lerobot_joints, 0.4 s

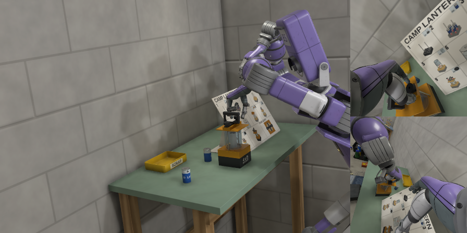R joints 145 78 -39 118 -63 115 -147, 302 -300 351, 0 0 -100, 94 34 0, 96, tips 15 -12 123, 21 106 124, 4 106 125, -13 107 122. L joints 153 -1 -87 103 81 -87 77, 414 -155 202, 8 16 -98, -90 43 0, 19, tips 15 -23 125, 15 -71 125, 7 -43 74, -10 -40 66. Torso joints 324. Base. Camera 593 1596 643, 5 -97 -23, -99 -3 -11
{"right_j1.pos": 145.1, "right_j2.pos": 77.8, "right_j3.pos": -39.4, "right_j4.pos": 118.1, "right_j5.pos": -63.4, "right_j6.pos": 115.2, "right_j7.pos": -147.1, "right_grip.pos": 100, "right_thumb_x.pos": 15.0, "right_thumb_y.pos": -12.1, "right_thumb_z.pos": 123.1, "right_index_x.pos": 21.1, "right_index_y.pos": 105.7, "right_index_z.pos": 124.2, "right_middle_x.pos": 4.0, "right_middle_y.pos": 106.3, "right_middle_z.pos": 125.3, "right_ring_x.pos": -12.5, "right_ring_y.pos": 106.7, "right_ring_z.pos": 121.6, "left_j1.pos": 153.2, "left_j2.pos": -1.0, "left_j3.pos": -87.3, "left_j4.pos": 102.8, "left_j5.pos": 81.4, "left_j6.pos": -87.3, "left_j7.pos": 77.1, "left_grip.pos": 20, "left_thumb_x.pos": 15.0, "left_thumb_y.pos": -22.5, "left_thumb_z.pos": 124.6, "left_index_x.pos": 14.9, "left_index_y.pos": -70.7, "left_index_z.pos": 125.4, "left_middle_x.pos": 6.5, "left_middle_y.pos": -43.3, "left_middle_z.pos": 73.9, "left_ring_x.pos": -9.8, "left_ring_y.pos": -39.9, "left_ring_z.pos": 65.8, "t1.pos": 323.7, "forward.pos": 0.0, "left.pos": 0.0, "turn_left.pos": 0.0}

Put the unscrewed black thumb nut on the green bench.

{"right_j1.pos": 144.9, "right_j2.pos": 78.0, "right_j3.pos": -39.4, "right_j4.pos": 118.2, "right_j5.pos": -63.5, "right_j6.pos": 115.1, "right_j7.pos": -147.2, "right_grip.pos": 100, "right_thumb_x.pos": 14.9, "right_thumb_y.pos": -12.0, "right_thumb_z.pos": 123.1, "right_index_x.pos": 21.1, "right_index_y.pos": 105.6, "right_index_z.pos": 124.3, "right_middle_x.pos": 3.9, "right_middle_y.pos": 106.3, "right_middle_z.pos": 125.3, "right_ring_x.pos": -12.6, "right_ring_y.pos": 106.7, "right_ring_z.pos": 121.6, "left_j1.pos": 141.8, "left_j2.pos": 10.9, "left_j3.pos": -80.8, "left_j4.pos": 106.5, "left_j5.pos": 86.2, "left_j6.pos": -67.8, "left_j7.pos": 26.8, "left_grip.pos": 20, "left_thumb_x.pos": 15.1, "left_thumb_y.pos": -22.4, "left_thumb_z.pos": 124.6, "left_index_x.pos": 14.6, "left_index_y.pos": -70.5, "left_index_z.pos": 125.4, "left_middle_x.pos": 6.5, "left_middle_y.pos": -43.5, "left_middle_z.pos": 74.4, "left_ring_x.pos": -9.8, "left_ring_y.pos": -39.9, "left_ring_z.pos": 65.3, "t1.pos": 324.7, "forward.pos": -0.1, "left.pos": 0.0, "turn_left.pos": 0.0}
